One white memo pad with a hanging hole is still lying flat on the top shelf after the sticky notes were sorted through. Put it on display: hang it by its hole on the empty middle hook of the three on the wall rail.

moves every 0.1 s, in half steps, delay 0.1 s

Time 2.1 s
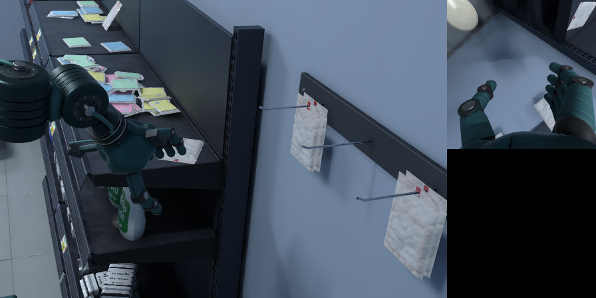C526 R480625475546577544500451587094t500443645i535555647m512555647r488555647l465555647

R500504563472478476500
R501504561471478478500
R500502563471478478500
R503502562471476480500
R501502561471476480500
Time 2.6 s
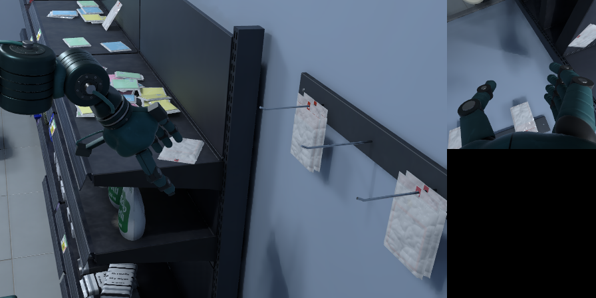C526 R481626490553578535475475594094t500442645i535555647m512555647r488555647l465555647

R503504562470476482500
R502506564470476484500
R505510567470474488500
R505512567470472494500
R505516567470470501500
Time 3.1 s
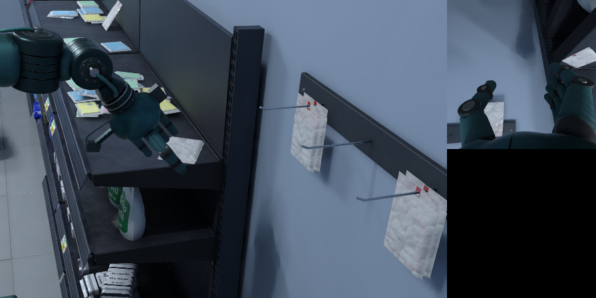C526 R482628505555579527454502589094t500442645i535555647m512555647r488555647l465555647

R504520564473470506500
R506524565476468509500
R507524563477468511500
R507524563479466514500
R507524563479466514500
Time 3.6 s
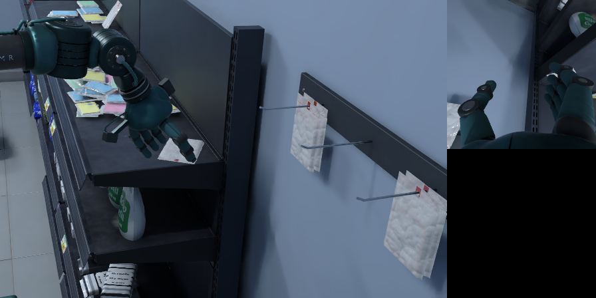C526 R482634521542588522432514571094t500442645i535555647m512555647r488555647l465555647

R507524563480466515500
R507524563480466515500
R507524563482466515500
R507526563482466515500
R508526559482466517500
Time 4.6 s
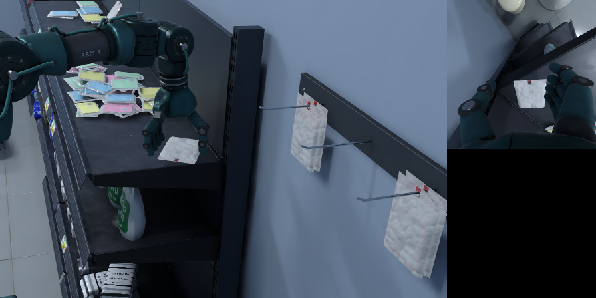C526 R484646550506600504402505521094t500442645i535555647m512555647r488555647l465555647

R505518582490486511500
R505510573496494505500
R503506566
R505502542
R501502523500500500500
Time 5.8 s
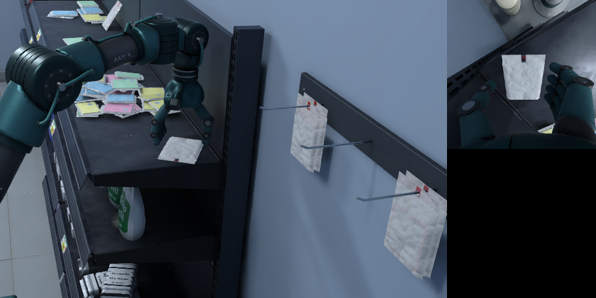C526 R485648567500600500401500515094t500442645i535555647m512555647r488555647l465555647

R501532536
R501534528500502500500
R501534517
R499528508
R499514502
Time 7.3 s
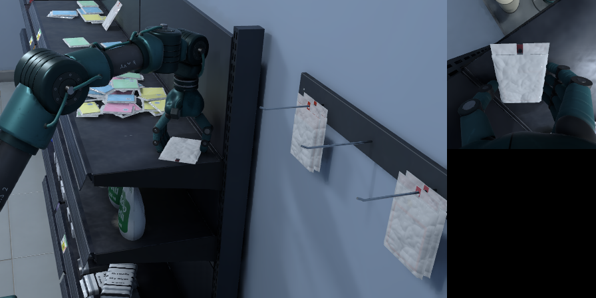C526 R485656573500600500401500516086t500446644i535551647m512551647r488551647l465551647

R494504498t500506500i500498500m500499500r500499500l500499500
R482504492m500498500r500498500l500498500
R465504484t500505500i500497500m500497500r500497500l500497500
R452504480t500505500r500497500l500497500
R445504476t500506500
R445504476
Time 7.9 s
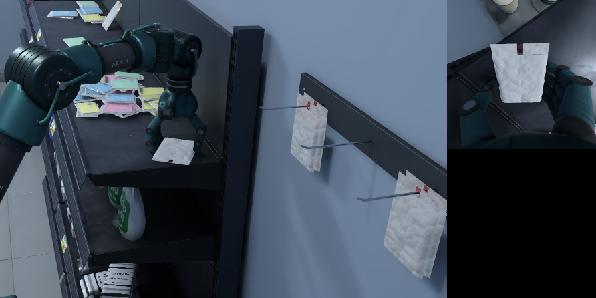C526 R479656571500600500401500516084t500447644i535549646m512549647r488550647l465550647

R456504481500510500500
R476504490500526500500
R490504497500546500500
R498504499498564499500
R500504500498582499500
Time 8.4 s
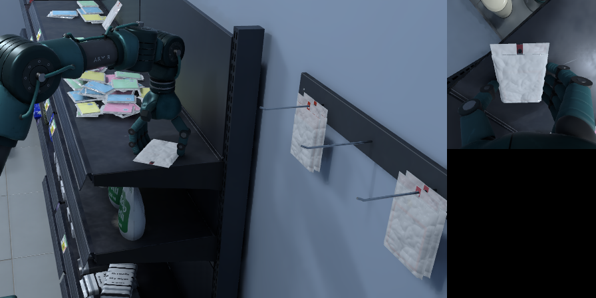C526 R472656567500600500407500536084t500448644i535549646m512550647r488550646l465550646

R500504500500596500500
R500504500500606500500
R500504500500608500500
R500504500500610500500
R501504498500610500500
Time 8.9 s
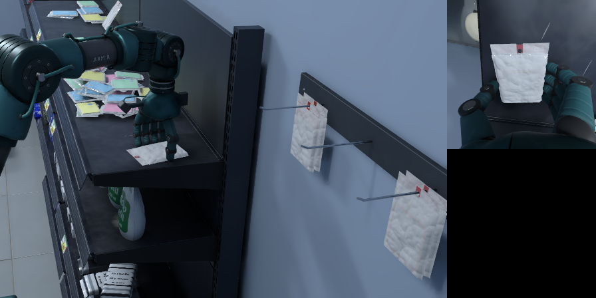C526 R472656568500600500461500592083t500448644i535549646m512550647r488550646l465550646

R501504498500612500500
R502504501500610500500
R502504501500610500500
R500504500500610500500
R500504500500612500500
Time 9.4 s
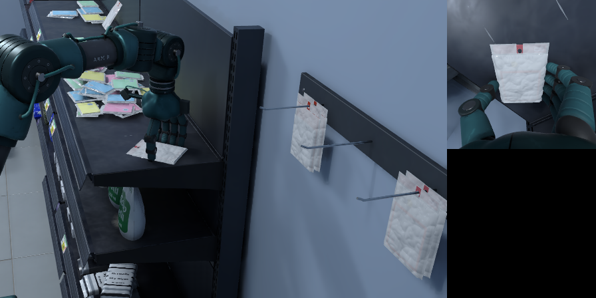C526 R472656567500600500548499588084t500448644i535549646m512550647r488550647l465550646

R500504500499612502500
R500504500499604502500
R501504498500590500500
R489504490500572500500
R470504471500556500500
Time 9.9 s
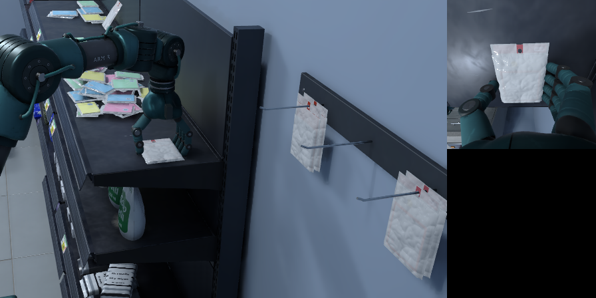C526 R472656567500600501597499524084t500448644i535549646m512550647r488550646l465550646

R451504457499546502500
R442504447499542502500
R440504447499542502500
R440504445499542502500
R440504445497542501500
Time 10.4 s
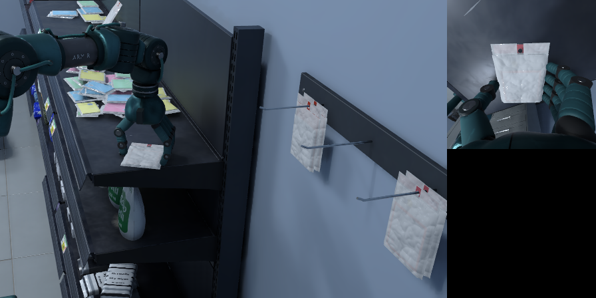C526 R461656557500600501599500486084t500448644i535550646m512550647r488550646l465550646

R438504444497542501500
R440504447499540502500
R443504448499538502500
R450504454499536502500
R454504460499532502500
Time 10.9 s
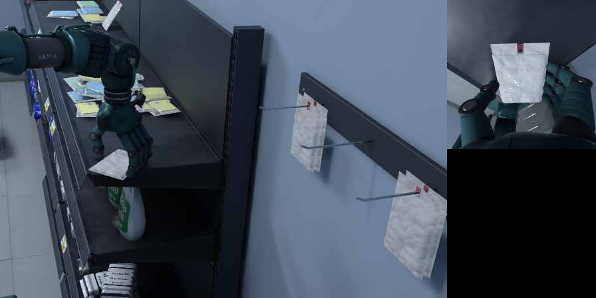C526 R447657544500600500589500455084t500448644i535550646m512550647r488550646l465550646

R464504467500524500500
R473504474500518500500
R482502484499512502500
hold
hold
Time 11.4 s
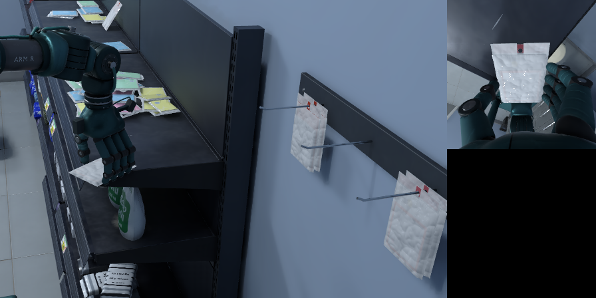C526 R440656538500600501581500441084t500448644i535550646m512550647r488550646l465550646

hold
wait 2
R493504496
R487504494
hold
hold
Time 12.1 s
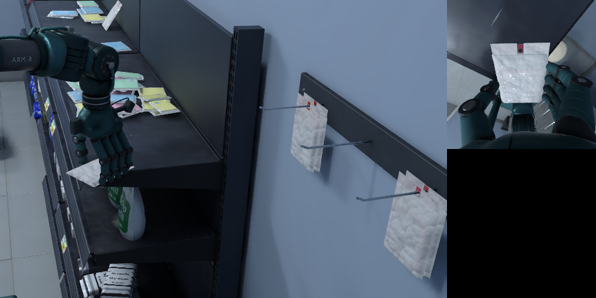C526 R439657538500600501580500441084t500448644i535550646m512550647r488550646l465550646

hold
R498502499
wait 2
Rt500502500i500499500m500498500r500498500l500499500
Rt500499500i500499500m500499500r500499500l500499500
Ri500501500m500501500r500501500l500501500
Rt500499500
Rt500499500i500502500m500502500r500502500l500502500
Rt500499500i500502500m500502500r500502500l500502500
R501506498t500497500i500503500m500503500r500503500l500503500
R501510498t500497500m500502500r500502500l500502500
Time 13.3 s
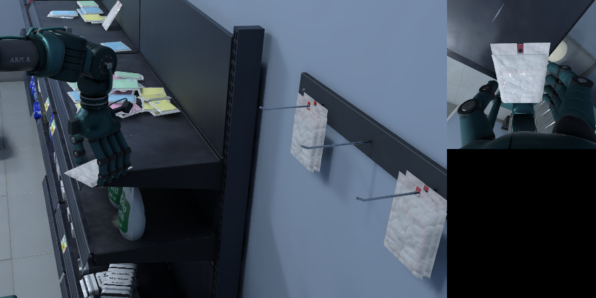C526 R438657537500600500580500441088t500446644i535552646m512552647r488552646l465552646

Rm500501500
Rt500499500
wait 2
Rt500502500i500498500m500498500r500498500l500498500
Rt500505500i500494500m500495500r500495500l500495500
Rr500495500l500494500
Rt500502500i500494500m500495500r500495500l500494500
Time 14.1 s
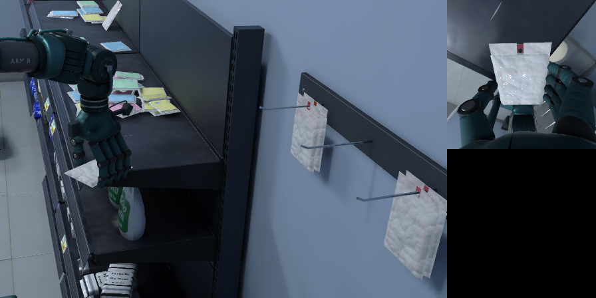C526 R438658537500600500580500441087t500446644i535550646m512551647r488551646l465550646

Ri500499500m500499500r500499500l500499500
Rt500506501i500498500m500499500r500498500l500499500
Rt500512501i500497500m500498500r500498500l500498500
R500494500t500513501r500497501l500497501
R500486500t500514500i500494500m500495500r500495500l500494500
R500474500r500494500
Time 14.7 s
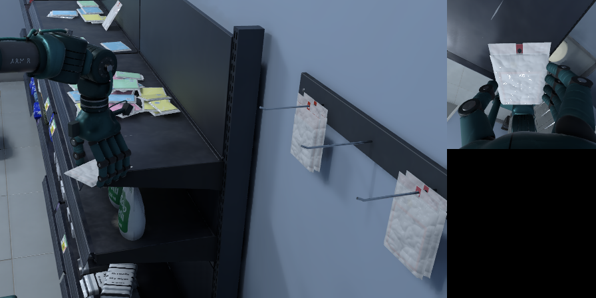C526 R438657537500600500580501441085t500447644i535550646m512550646r488550647l465550647

R500468500m500494500
R500476500
hold
hold
hold
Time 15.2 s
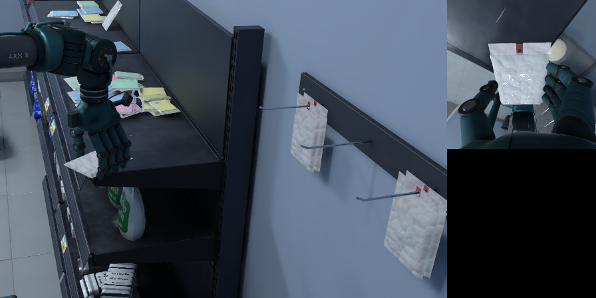C526 R438652537500600500580500441085t500447644i535549646m512549646r488549646l465549646

R513490487503504490500
R526478471508506482500
R540464456514510475500
R550458449518512470500
R556454445521512467500
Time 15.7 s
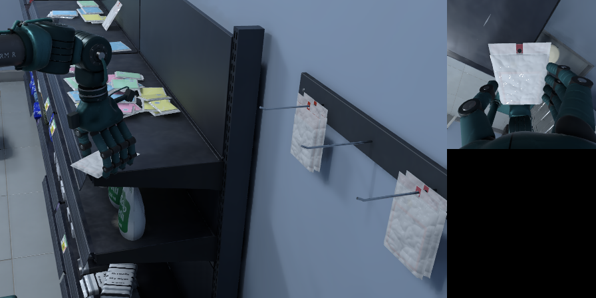C526 R446647531514599508577495436085t500447644i535549646m512549646r488549646l465549646

R557452441522512465500
R560450438521512467500
R564450435521514467500
R571450433519514473500
R574450429514516482500
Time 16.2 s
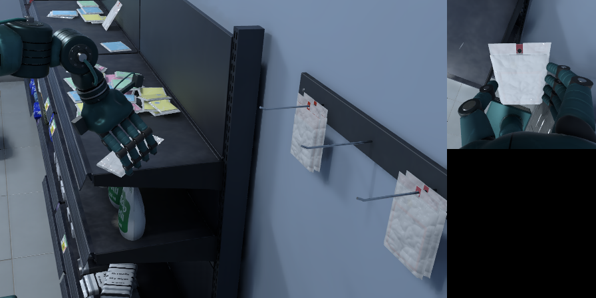C526 R461635516540589523567489427085t500447644i535549646m512549646r488549646l465549646

R579452427508516490500
R579456425502516494500
R584458424501516498500
R584458424501518498500
R582460424502518492500
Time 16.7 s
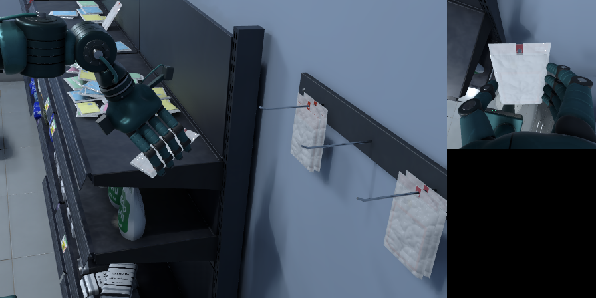C526 R481624498547586520556489418085t500447644i535549646m512549646r488549646l465549646

R577462426508516482500
R565468437513512473500
R553474448518510466500
R542478457518508464500
R538480460521506463500
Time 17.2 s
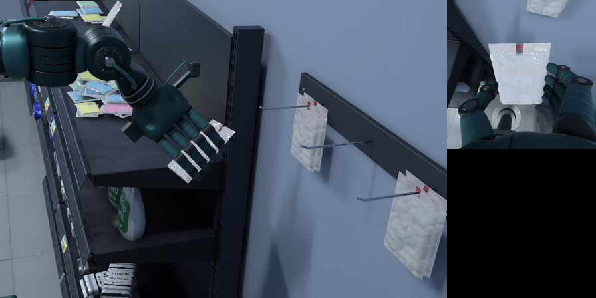C526 R496616484565572523545488412085t500447644i535549646m512549646r488549646l465549646

R538482462521506463500
R538484462521506463500
R538484462521504463500
R538484462521504463500
R538484460523504463500
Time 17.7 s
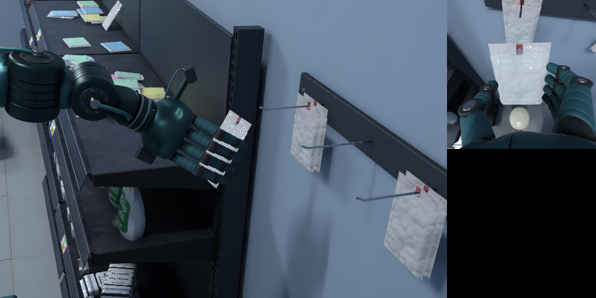C526 R506612475584544531539491408085t500447644i535549646m512549646r488549646l465549646

R538484462522504465500
R538484462522502465500
R537484466519502466500
R534486467518502470500
R530488472517500474500
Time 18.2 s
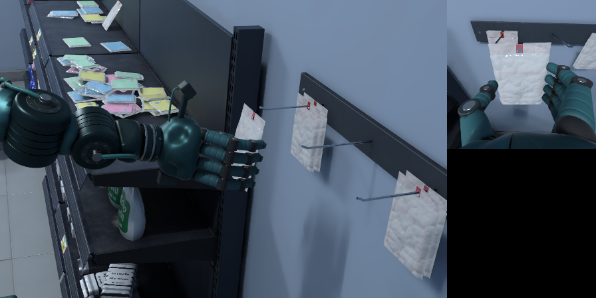C526 R515607466593514534535497406085t500447644i535549646m512549646r488549646l465549646

R525492476514500477500
R521494482510500482500
R511496491506500489500
hold
hold
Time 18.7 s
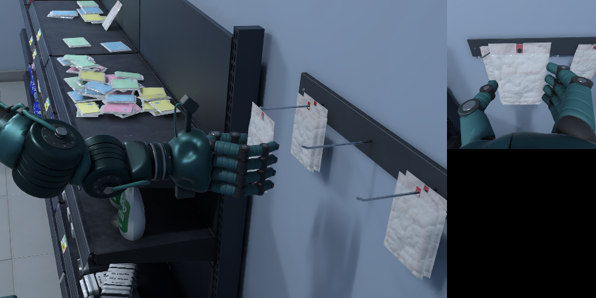C526 R519605463594500535535500406085t500447644i535549646m512549646r488549646l465549646

R500500500
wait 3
R513506481
R525510464
R536518447
R539516445
R540516448
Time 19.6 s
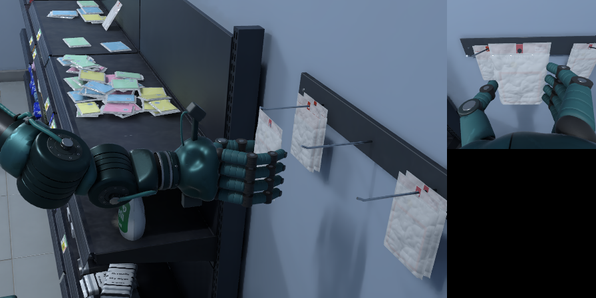C526 R524607456594500535535500406085t500447644i535549646m512549646r488549646l465549646

R537510457
R531506470
R525502481
R516500490
hold
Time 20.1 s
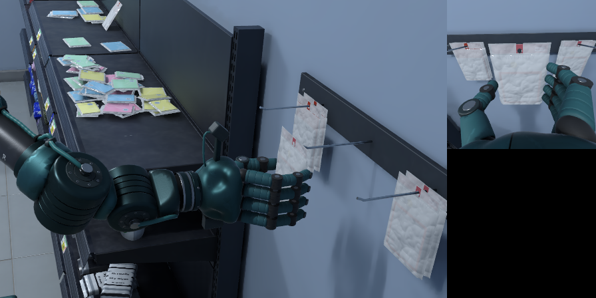C526 R532609448594500535535500406085t500447644i535549646m512549646r488549646l465549646

hold
hold
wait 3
R505502504
R511504506
R515506505
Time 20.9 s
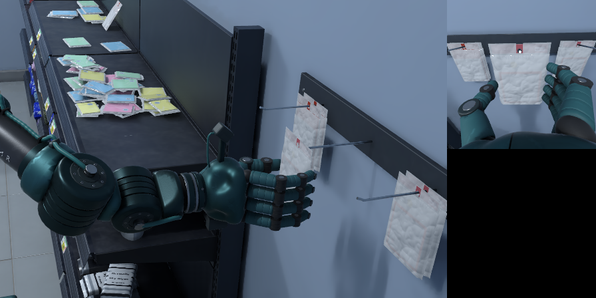C526 R533610448594500535535500406085t500447644i535549646m512549646r488549646l465549646

R515506505
R515506505
R515506505
R517506506
R518504508
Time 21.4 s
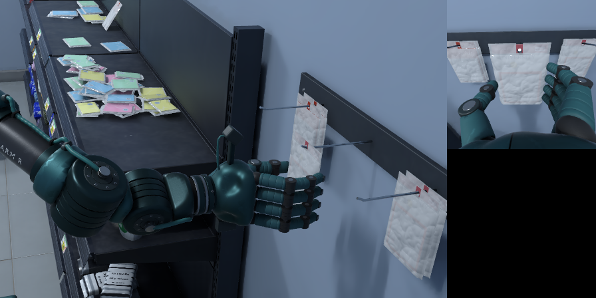C526 R537611449594500535535500406085t500447644i535549646m512549646r488549646l465549646

hold
hold
R500500500
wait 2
R511500504
R525500508
R534500511
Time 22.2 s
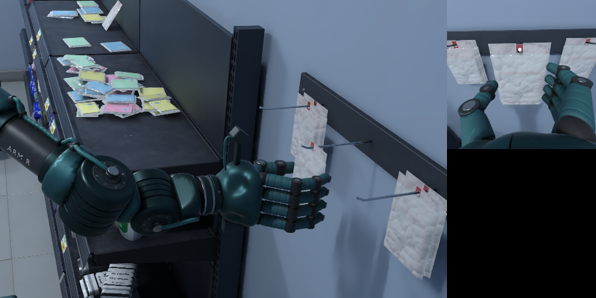C526 R540611450594500535535500406085t500447644i535549646m512549646r488549646l465549646

R534500511
R534500511
R532500513
R520500509
hold
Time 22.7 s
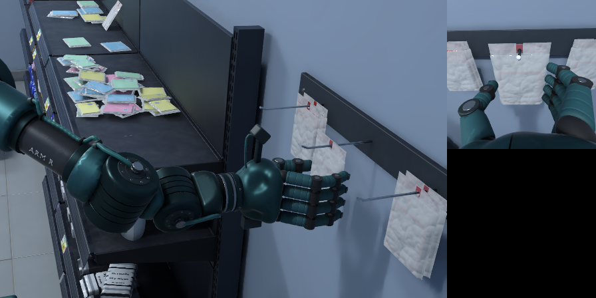C526 R548611453594500535535500406085t500447644i535549646m512549646r488549646l465549646

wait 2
Rt500506500i500497500m500497500r500497500l500497500
R502502501t500499500i500500501m500500501r500500501l500500501
Ri500501500m500501500r500501500l500501500
Ri500501500m500501500r500501500l500501500
Rt500500501i500501500m500501500r500501500l500501500
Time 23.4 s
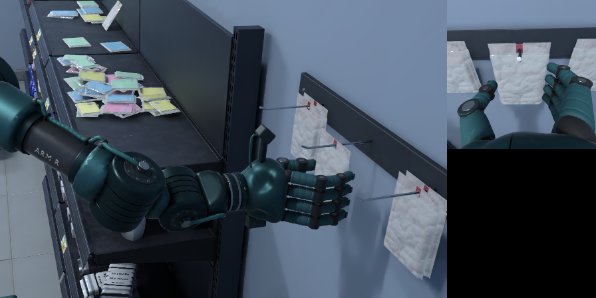C526 R549612454594500535535500406087t500445644i535550646m512550647r488550647l465550647

R499500497t500499500i500502500m500502500r500502500l500501500
R484498492t500495500i500505500m500505500r500505500l500505500
R466498487t500493500i500508500m500508500r500508500l500508500
R443498481499500502500t500491500i500510500m500510500r500510500l500510500
R428500474498500506500t500489500i500511500m500511500r500511500l500511500
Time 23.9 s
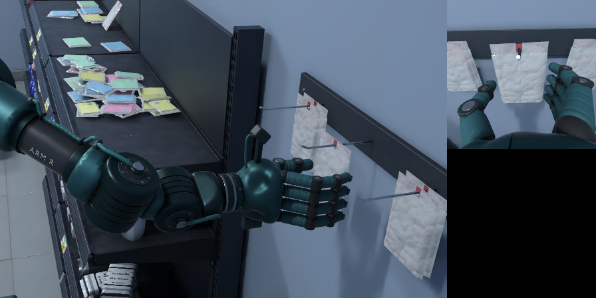C526 R545611452594500535535500406098t500441644i535557647m512557647r488557647l465557647

R413500469496500511500i500510500m500511500r500511500l500511500
R410504466494500519500t500490500i500508500m500508500l500508500
R415504470492500525500t500494500r500504500
R427504474491498529500
R438504478491498529500
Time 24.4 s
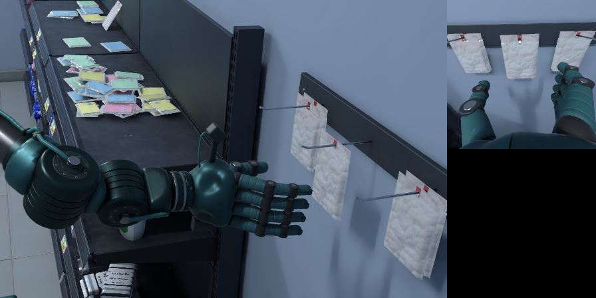C526 R525612445593514534534500406123t500429645i535570647m512570647r488570647l465570647

R449504481489500526500
R460504487491500522500
R468502487494500519500
R482502492
hold
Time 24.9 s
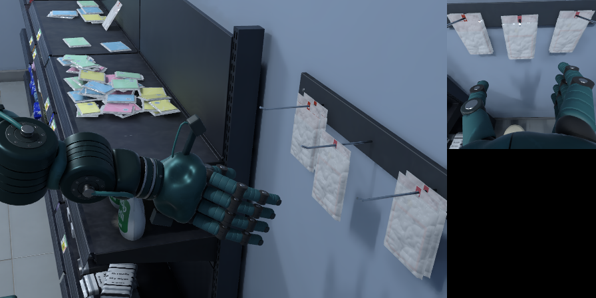C526 R514614441588533533535500406124t500428644i535570647m512570647r488570647l465570647

hold
hold
hold
hold
hold
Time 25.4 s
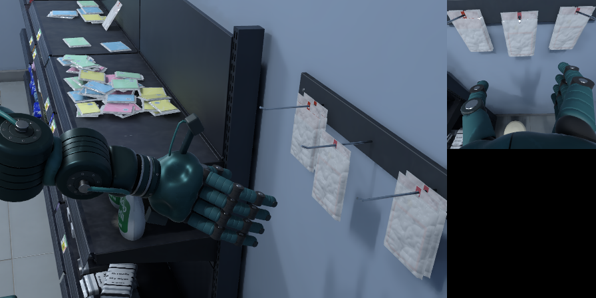C526 R513614440588534533535500406124t500427644i535570647m512570647r488570647l465570647

hold
hold
hold
hold
hold
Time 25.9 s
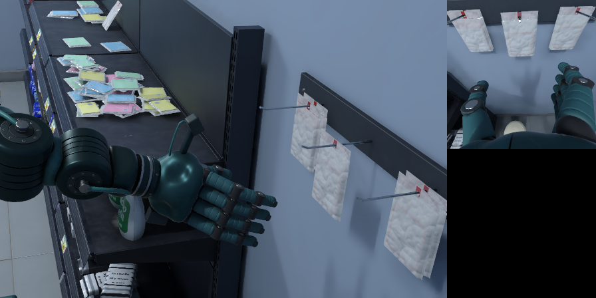C526 R513614440588534533535500406124t500427644i535570647m512570647r488570647l465570647

done
